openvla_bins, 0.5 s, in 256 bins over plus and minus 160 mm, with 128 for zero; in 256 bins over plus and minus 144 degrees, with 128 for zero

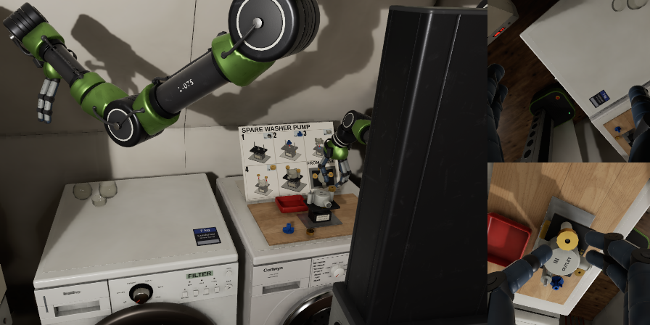R 320 64 1418, 0 93 36, 72 25 -65, 35, tips 0 -26 145, 12 25 147, -12 25 147. L -473 -146 1065, -6 87 48, 45 -41 79, 126, tips 0 75 145, 12 -74 147, -12 -74 147. Base. Camera 772, 3 -92 -40

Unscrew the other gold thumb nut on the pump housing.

127 140 137 128 128 128 70 128 128 128 128 128 128 128 128 128 128 128 128 128 128 128 255 128 128 128 128 128 128 128 128 128 128 128 128
